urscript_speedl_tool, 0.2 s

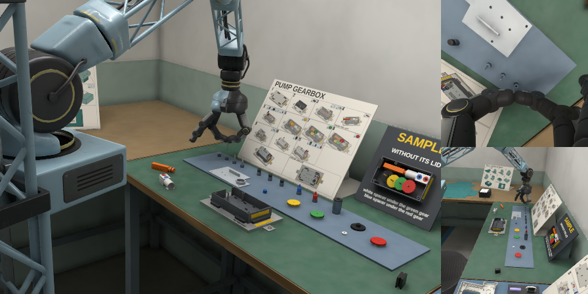R 51 500 1557, 1 100 1, -96 1 28, 0, tips 0 -12 158, 30 111 167, 0 8 160, -30 112 167. Camera 579, 2 32 95, 100 -5 0

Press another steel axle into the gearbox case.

speedl(in_tool([0.193, -0.059, -0.090, 0.00, 0.00, 0.00]), a=5)
rq_move(255)
set_thumb([0.000, 0.005, 0.000])
set_index([0.000, -0.012, 0.009])
set_middle([0.000, -0.005, -0.003])
set_ring([0.000, -0.018, 0.011])
